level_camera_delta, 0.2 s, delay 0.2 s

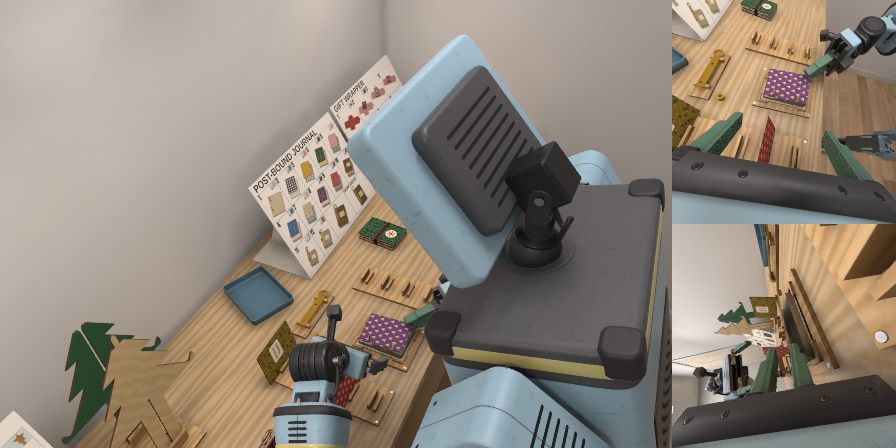R 101 1006 843, -93 21 -31, 18 97 13, 18. L -26 926 703, 32 71 62, 89 -1 -46, 110. Base. Camera 1056, -5 64 77, 100 7 0

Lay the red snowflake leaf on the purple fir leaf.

R518487531509491503506 L500500500 B500500500
